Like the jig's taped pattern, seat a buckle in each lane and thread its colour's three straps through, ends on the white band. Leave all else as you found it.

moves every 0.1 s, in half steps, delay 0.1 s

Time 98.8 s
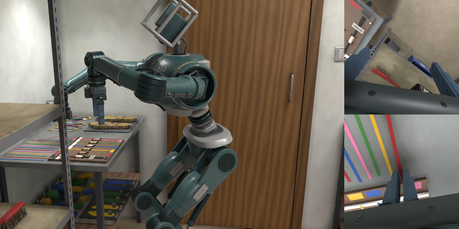C515 R369636671500600500512500599008e412561728 L432590574500600500533500406110e483550520

R568396488
R583402480
R586410468
R588434446
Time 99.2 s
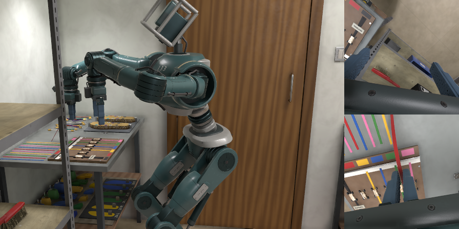C515 R384614667499600500512500599008e416551735 L433590574500600500533500406110e483550520

R589458421
R587480404e471474434
R581494398e468474416
R579500396e469478404
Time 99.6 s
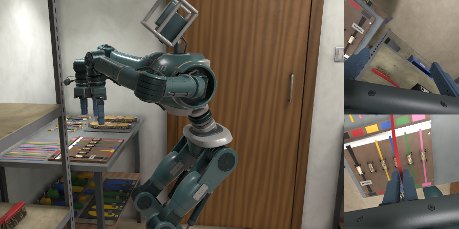C515 R402606651499600500512500599008e413545728 L432590574500600500533500406110e483550520

R579502396e473484397
R579502396e480486395
R575504403
R564512429499500498500
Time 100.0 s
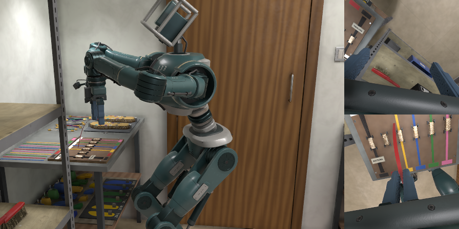C515 R419607629500600501512499599008e408541706 L433590574500600500533500406110e483550520

R552520456499500496500
R535524479497500495500
R527526491497500495500
R535544495498500493500
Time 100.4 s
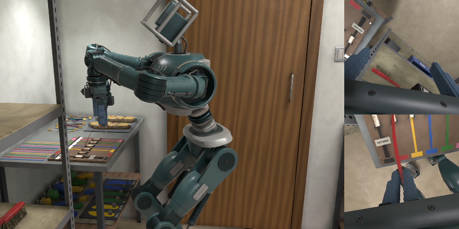C515 R429611621502600500512500599008e407542693 L433590574500600500533500406110e483550520

R550564493499500489500
R560582492498500485500
R560586492497500482500e494554476
R549570495498498485500
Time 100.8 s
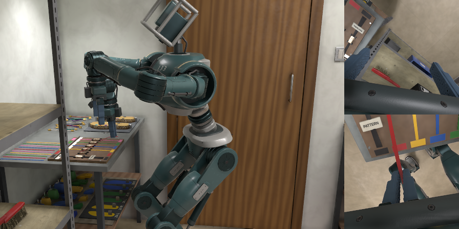C515 R440625619511599499512500599008e406550689 L433590574500600500533500406110e483550520

R532544497499500489500
R515522498
hold
hold
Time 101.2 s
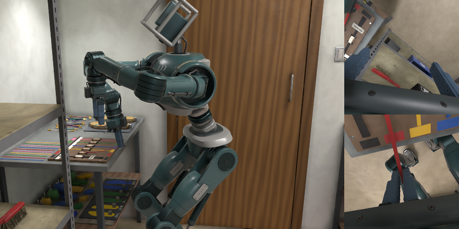C515 R446633619517598498512500599008e405557685 L432590574500600500533500406110e483550520

hold
R511504499
R524512496
R533516495
R532516497
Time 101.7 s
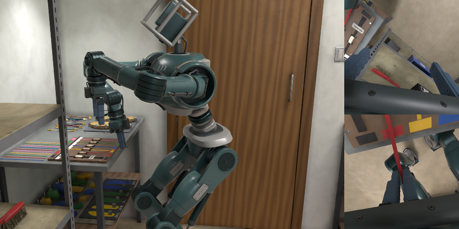C515 R449635618517598498512500599008e405558684 L433590574500600500533500406110e483550520

R517512499
R500510500499500502500
R487510503501502504500
R481510503501500504500
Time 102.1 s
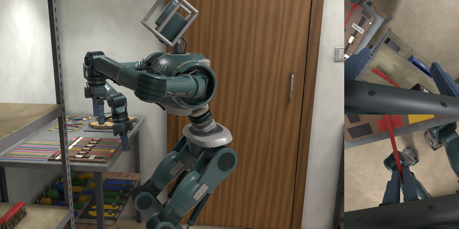C515 R452638618516599498512500599008e406560681 L432590574500600500533500406110e483550520

R470510504501500504500
R463512504500500506500
R452514507502500509500
R446512508501500511500
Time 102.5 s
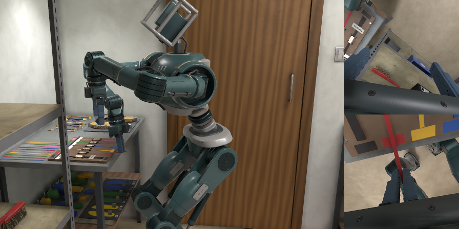C515 R445640619512599498513500599008e406560683 L432590574500600500533500406110e483550520

R453508505502500509500
R463506504500500506500
R457506505500500508500
R448504506502500509500
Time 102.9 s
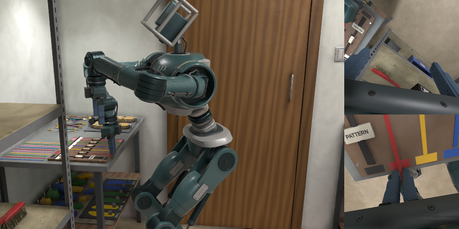C515 R435642620506600499513500599008e405559686 L433590574500600500533500406110e483550520

R448502506502500509500
R457502506500500508500
R474502503
hold
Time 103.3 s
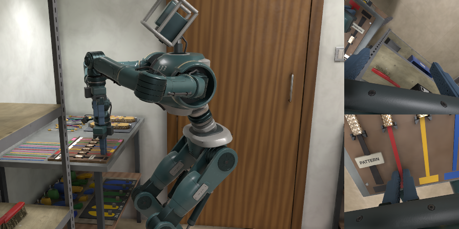C515 R425642621500600499513501599008e405559688 L432590574500600500533500406110e483550520

R500500500502500501500
hold
hold
R500500500500500500508
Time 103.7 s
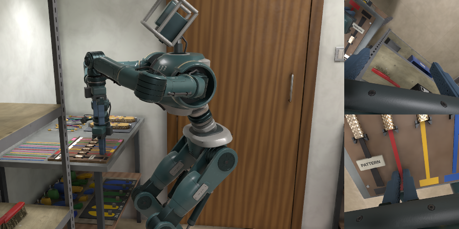C515 R425642621500600500513500599008e405558688 L433590574500600500533500406110e483550520

hold
hold
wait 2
R489490501
R476480506e500480515
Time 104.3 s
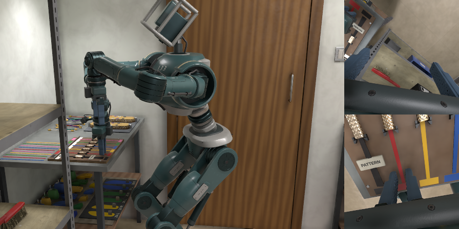C515 R425642621500600500513500599016e405558688 L433590574500600500533500406110e483550520

R469474514
R469472520
R475476522
R476486525
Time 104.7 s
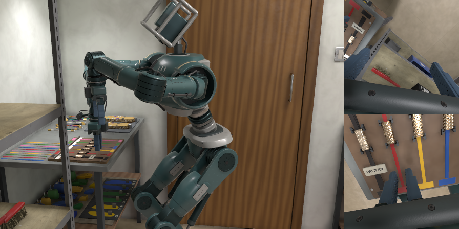C515 R419637624500600500513500599016e405555693 L432590574500600500533500406110e483550520

R461490537
R440492552
R419496565500498500500
R407500571
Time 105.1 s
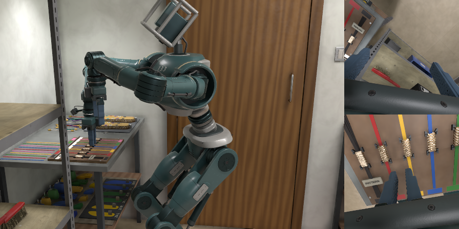C515 R411635631500600500513500599016e405553702 L433590574500600500533500406110e483550520

R400500576
R402500576e513498556
R402500576
R403502572499498502500
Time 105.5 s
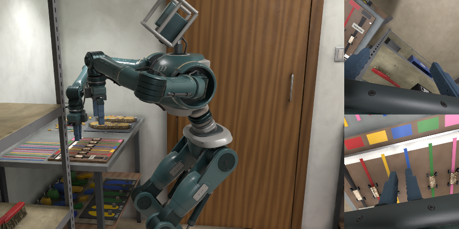C515 R390635647500600500512500599016e408554716 L432590574500600500533500406110e483550520

R410510568
R421514561
R442516544
R463516527
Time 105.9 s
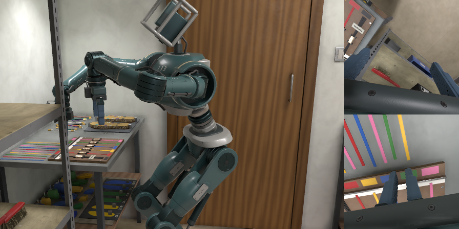C515 R371636661500600499511501599016e409557722 L433590574500600500533500406110e483550520

R482510512
hold
hold
hold
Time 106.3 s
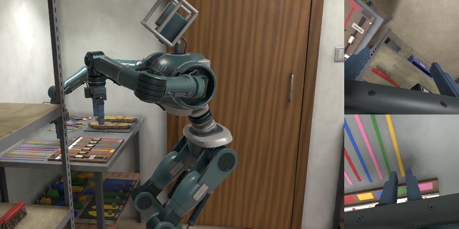C515 R366639665500600500511500599016e409558722 L433590574500600500533500406110e483550520

hold
R500512500
R501524498
R500530500
R500528500
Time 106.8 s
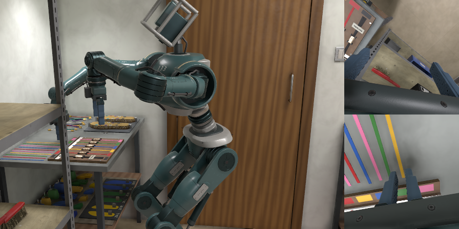C515 R366641665500600500511500599016e409560722 L433590574500600500533500406110e483550520

R500524500
R498516499
R500508500
hold
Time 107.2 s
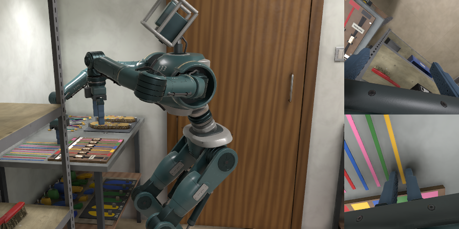C515 R366646664500600500511500599016e409562720 L433590574500600500533500406110e483550520

R500504500501500498492
hold
hold
hold
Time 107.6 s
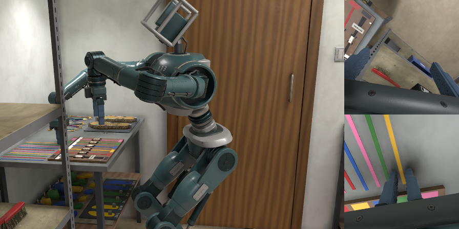C515 R366646664500600500511500599016e409562720 L433590574500600500533500406110e483550520

hold
hold
hold
hold
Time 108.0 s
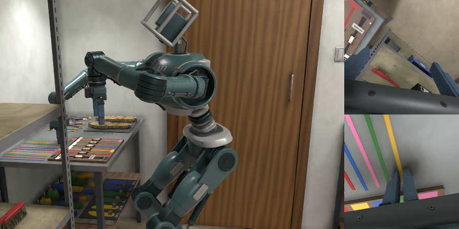C515 R366646665500600500511500599008e409562720 L433590574500600500533500406110e483550520

R504486499
R509464498
R519428497e509456519
R532404497
R552394492
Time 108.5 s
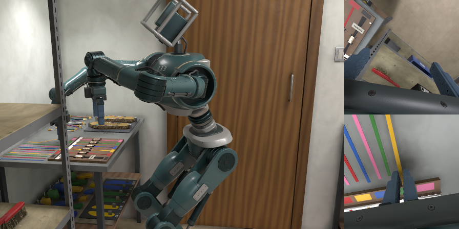C515 R368638664500600500511500599008e410558722 L432590574500600500533500406110e483550520

R571396491500500500500
R586402483
R593414472
R601438452
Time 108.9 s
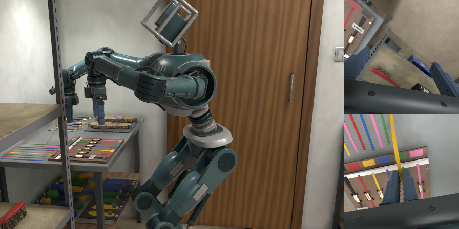C515 R382616662499600500511500599008e414548730 L433590574500600500533500406110e483550520

R605462436e492466469
R607482424501502498500e484468448
R606494420e480472430
R604502417e479478419
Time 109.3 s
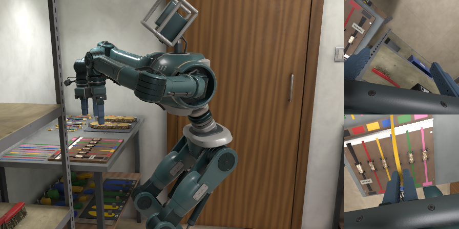C515 R404607650499600500511500599008e413540724 L433590574500600500533500406110e483550520

R599504422e481484414
R585512441499500498500e487488428
R565520460499500496500
R543522479499502496500
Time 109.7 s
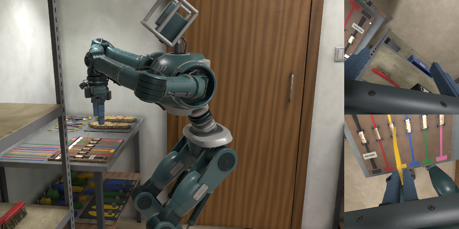C515 R424608635500600500512500599008e410536707 L433590574500600500533500406110e483550520

R530526490497500495500
R535542495498500491500
R547562495497500487500
R558580492498500485500
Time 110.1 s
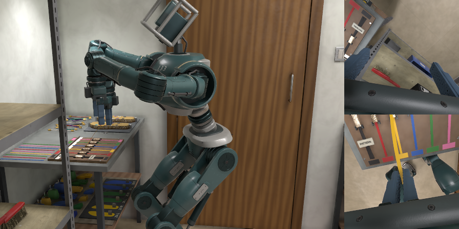C515 R433614632504600500512500599008e408539702 L433590574500600500533500406110e483550520

R560586492497500482500
R549570495498500485500
R532548497498500491500
R515522498499500496500
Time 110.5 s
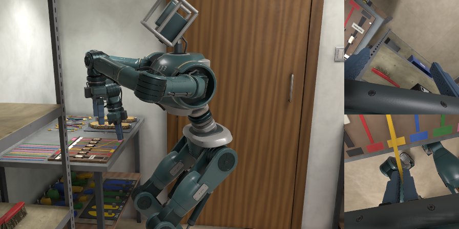C515 R445631631515599498512500599008e405551696 L432590574500600500533500406110e483550520

R506508500
hold
hold
R511504497e501496488
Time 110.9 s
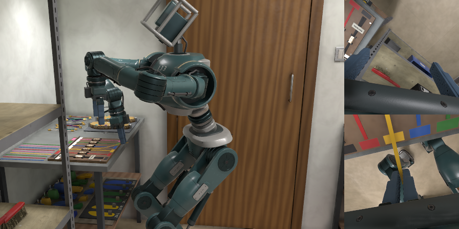C515 R447634630517598498512500599008e405553695 L433590574500600500533500406110e483550520

R524510496
R533512495
R532514497
R517512499499498502500
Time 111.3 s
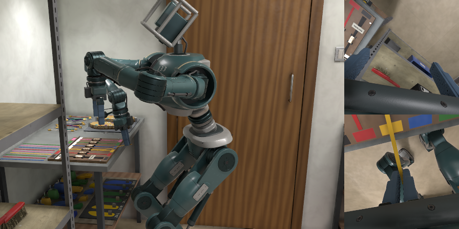C515 R452636630517598498512500599008e405553691 L433590574500600500533500406110e483550520

R500510500
R485510500499500502500
R479510502501500504500
R470510504500500506500
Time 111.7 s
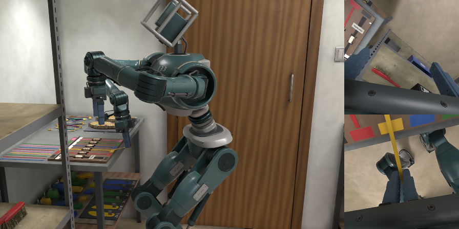C515 R451638630516599498512500599008e405554689 L432590574500600500533500406110e483550520

R461512506500500506500
R450514507502500509500
R446512508502500509500
R453508505502500509500
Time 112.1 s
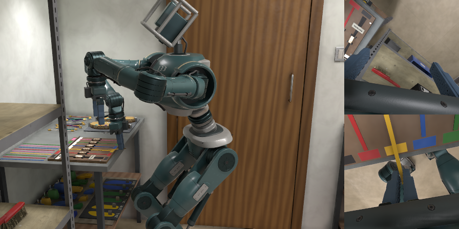C515 R443641631510599499511500599008e405555692 L432590574500600500533500406110e483550520

R463506506500500506500
R459506505500500508500e500488508
R448504506501500511500e501490511
R446502506501500511500e501492511
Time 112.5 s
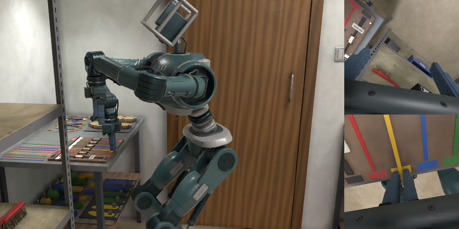C515 R433642632505600499511500599008e405554695 L432590574500600500533500406110e483550520

R455504506502500507500e501496513
R474500503501500504500
R491502502
hold
